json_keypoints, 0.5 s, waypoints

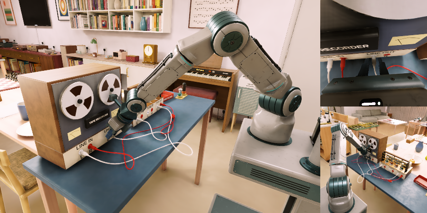R 639 315 852, 60 2 -80, 3 -100 0, 26. Base. Camera 138 806 1264, 45 -81 -38, -87 -49 3
{"arm": {"points": [567.7, 312.7, 948.8, 638.6, 337.5, 852.3, 639.8, 291.8, 852.3]}, "base": [0.0, 0.0, 0.000]}

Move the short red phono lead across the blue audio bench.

{"arm": {"points": [535.8, 298.5, 976.4, 609.7, 311.4, 880.0, 603.5, 266.2, 880.0]}, "base": [0.1, 0.0, -0.001]}
